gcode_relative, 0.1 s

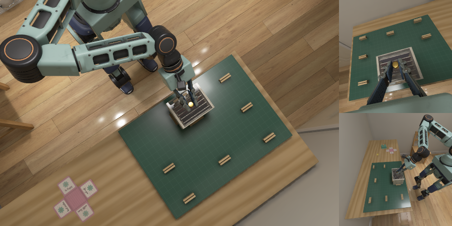R 530 -33 161, 60 -10 -80, -16 -99 0, 20. Base. Camera 597 -192 1070, -10 9 -99, 69 73 0

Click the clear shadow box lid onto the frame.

G91 G1 X0.5 Y0.1 Z-4.0 A0.0 B0.0 C0.0 S0.0
